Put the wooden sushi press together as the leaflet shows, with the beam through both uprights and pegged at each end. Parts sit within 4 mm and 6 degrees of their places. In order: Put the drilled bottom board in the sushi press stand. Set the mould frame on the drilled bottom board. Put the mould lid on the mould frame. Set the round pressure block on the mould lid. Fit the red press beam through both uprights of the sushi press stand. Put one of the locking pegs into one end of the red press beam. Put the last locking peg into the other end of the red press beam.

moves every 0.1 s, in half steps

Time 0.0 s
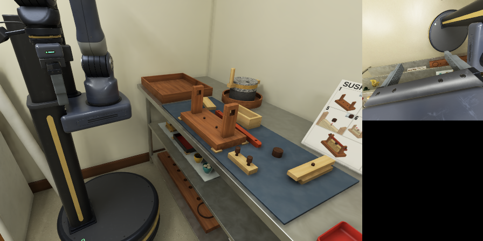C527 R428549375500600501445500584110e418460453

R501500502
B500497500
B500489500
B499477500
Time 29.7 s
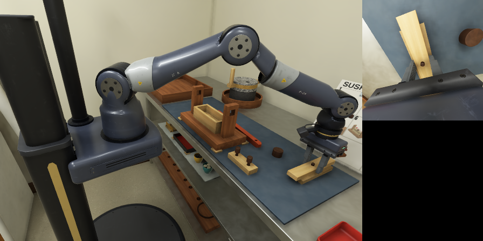C527 R617613386499600500455500590036e542517394

R497498499499500498490
R498500501500500500490
R498500501500500500490
hold
hold
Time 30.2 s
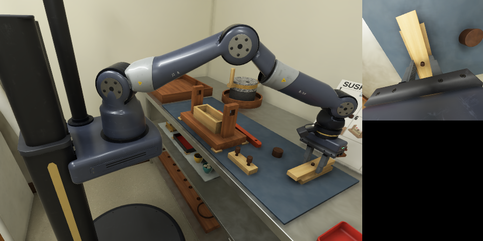C527 R617613386499600500455500590035e542516394

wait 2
R498476501
R497452503500502500500
R490428514500508500500
R480422528500516500500
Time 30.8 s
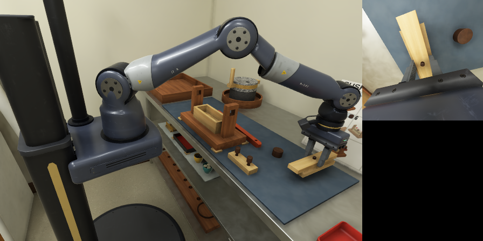C527 R616605387499600500458500591035e540511395

R470432543500524500500
R461452555500530500500
R456468565500534500500
R453482568500536500500
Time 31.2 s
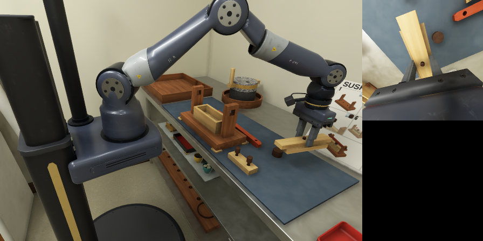C527 R610594396500600500475500597035e533497401

R453488570502538499500
R453490570502538499500
R453490570501538502500
R451490570501538502500
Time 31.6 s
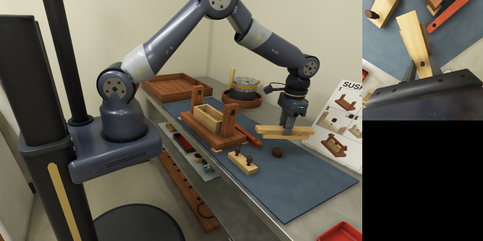C527 R599592413500600500507500600035e527489409

R453490570500538500500
R453490570500538500500
R453490570500538500500
R451490570502538499500
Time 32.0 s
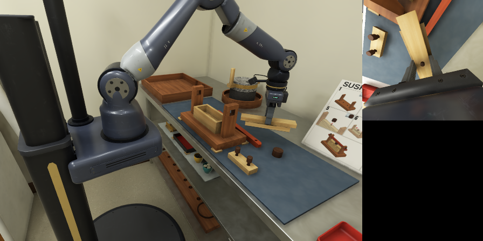C527 R589590428500600499535501594035e521483416

R451490570502538499500
R455490569500538500500
R454490572501538502500
R453490568502538499500
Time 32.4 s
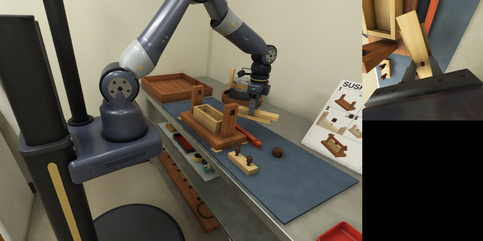C527 R579588444500600499560501580035e515479423

R453490568502538499500
R451490569500538500500
R443490565501538502500
R431488554501536502500
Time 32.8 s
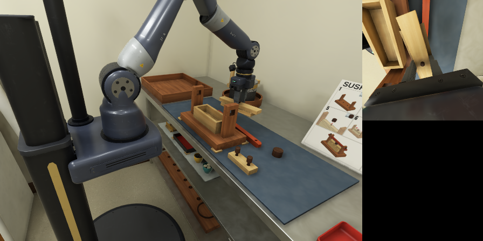C527 R568587459500600500580501560035e508476429

R415486530500530500500
R402486502502522499500
R400488478502514499500
R410494462
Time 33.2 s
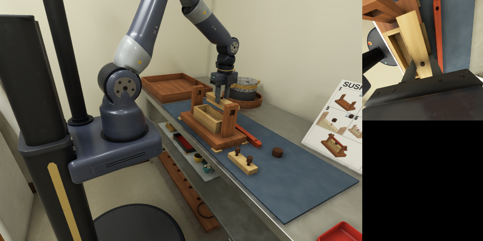C527 R548584461500600500589500545035e495468428

R439512467
R469526483
R489522493
hold
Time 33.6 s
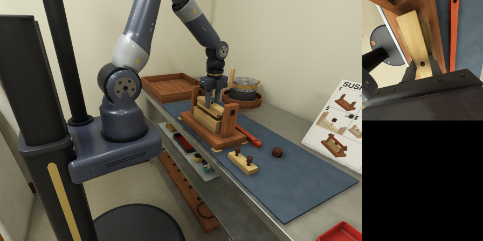C527 R539588456500600500589500545035e492466426

hold
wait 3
R501500497
hold
hold
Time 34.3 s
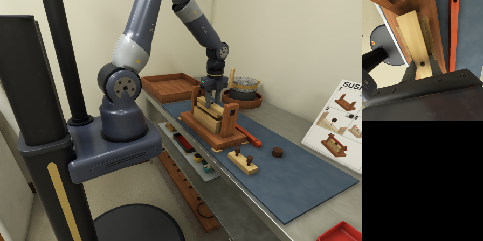C527 R540588456500600500589500545035e492466426

hold
R499506498
R499512498
R499514498
R500512500
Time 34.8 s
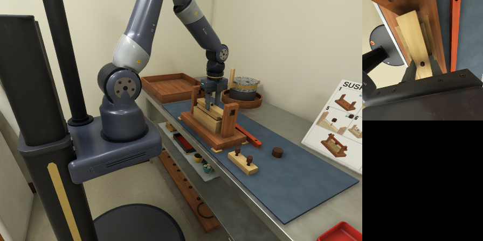C527 R540591456500600500589500545035e494467427

R500518500
R499522498
R499516498
hold
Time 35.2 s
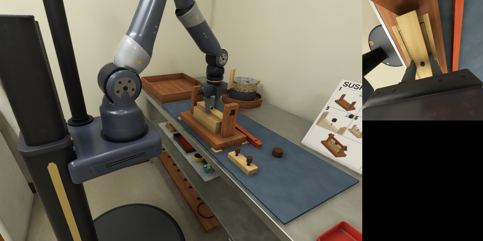C527 R540595456500600500589500545035e496469429

hold
R499502498500500500515
hold
hold
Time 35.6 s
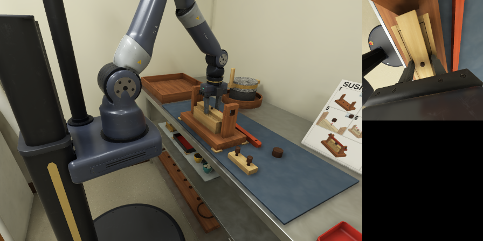C527 R540595456500600500589500545050e496469429

hold
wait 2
R499478498
R503456501500500500506
R520448508
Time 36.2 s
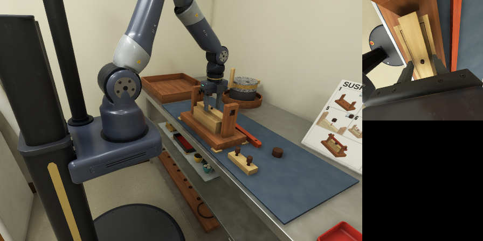C527 R540590456500600500589500545056e494467427

R540456519
R567478531
R585500536
R595514513
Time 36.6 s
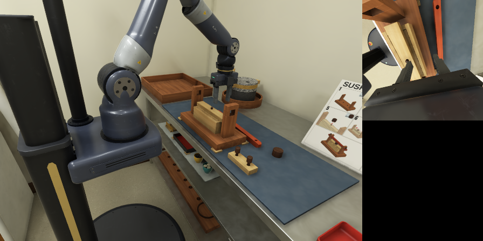C527 R553585462500600500589500545056e499471430

R592514485
R581514453
R570512429
R560512413
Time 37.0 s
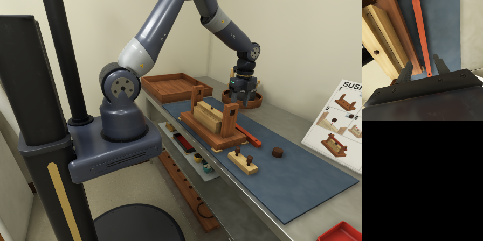C527 R571589454499600500589501545056e511478428

R553512411
R551510410
R551510410
R553512409
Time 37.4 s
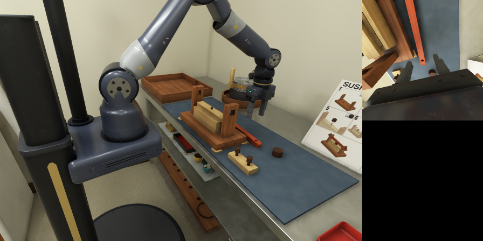C527 R583591435499600500589500545056e518481419

R553512409
R551512412
R548518415
R539536431
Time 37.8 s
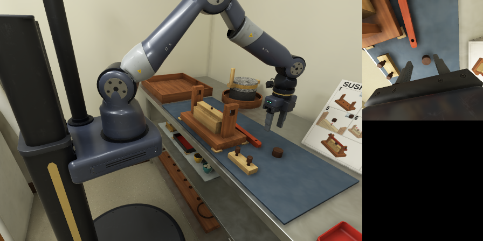C527 R595595416499600500589500545056e526488410

R528552449
R516552472
R505540490
R499522498
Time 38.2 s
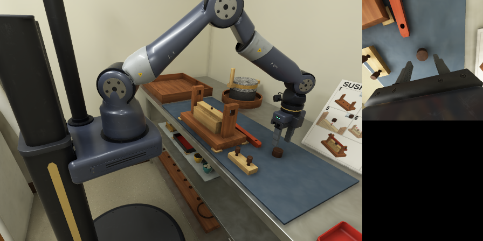C527 R599605409499600500589501545056e532495407

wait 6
R498498501
hold
hold
hold
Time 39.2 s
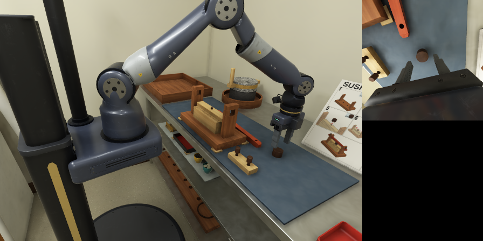C527 R599606409500600500589500545056e532496407

R497512499
R496524499
R496532499
R498534501
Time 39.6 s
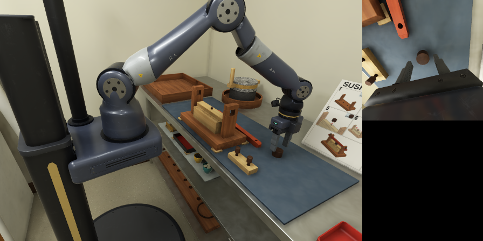C527 R599611409500600500589500545056e534498407

R500532500
R498526501
R497514499
R497504499
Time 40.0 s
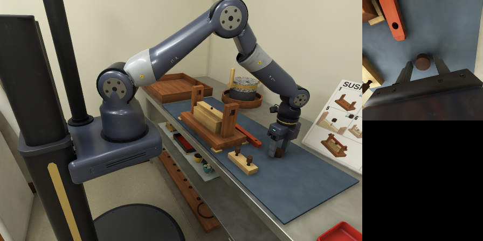C527 R599616409500600500589500545056e536501407

hold
R500498500500500500460
R498498501500500500460
R498498501500500500460
